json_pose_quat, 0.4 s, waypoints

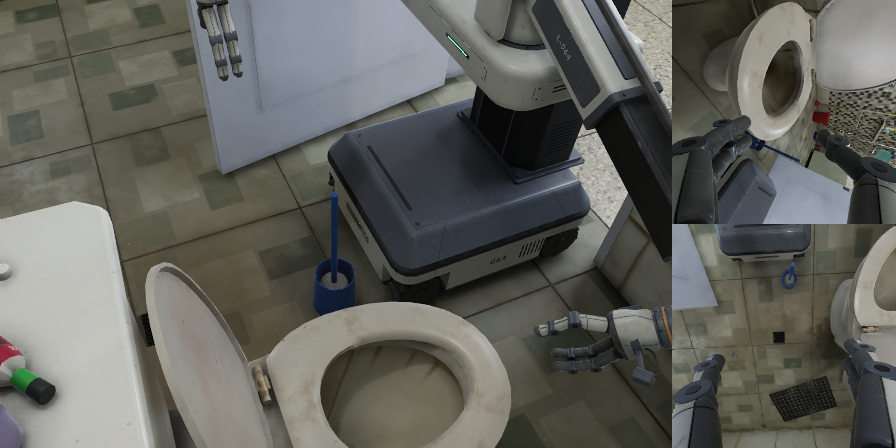R 592 86 793, 0 0 -100, 0 100 0, 126, tips 0 -75 146, 12 74 147, -12 74 147. L 252 652 514, 74 -43 -52, 45 -26 85, 72, tips 0 45 146, 12 -44 147, -12 -44 147. Camera 758 972 1377, -25 -60 -76, -92 39 0
{"right": {"position": [0.592, 0.086, 0.793], "rotation": [0.001, 0.000, -1.000, 0.001], "gripper": 0.126, "thumb": [0.000, -0.075, 0.146], "index": [0.012, 0.074, 0.147], "middle": [-0.012, 0.074, 0.147]}, "left": {"position": [0.252, 0.652, 0.514], "rotation": [0.426, 0.754, 0.437, 0.244], "gripper": 0.072, "thumb": [0.000, 0.045, 0.146], "index": [0.012, -0.044, 0.147], "middle": [-0.012, -0.044, 0.147]}}

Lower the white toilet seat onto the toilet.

{"done": true}
